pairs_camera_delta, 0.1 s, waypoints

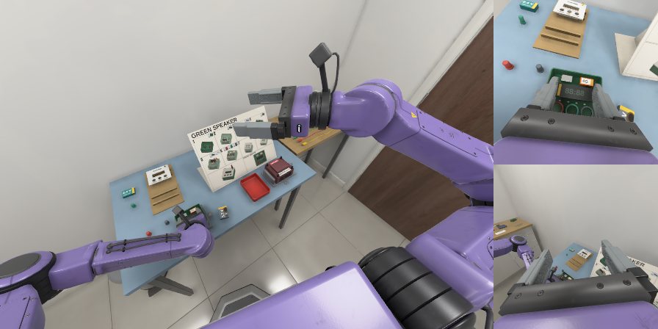R 3 -109 346, -93 -8 35, 27 -80 53, 94. L -229 209 660, -43 -5 90, 83 -42 37, 65. Base. Head -19 48. Camera 696, 0 -67 -74

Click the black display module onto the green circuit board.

R: position x=+0 y=+0 z=+0 | L: position x=-1 y=+5 z=+7 rotation rx=-0.8 ry=+0.8 rz=+0.3 grip=-10 | head pan=+0.2 tilt=+0.0
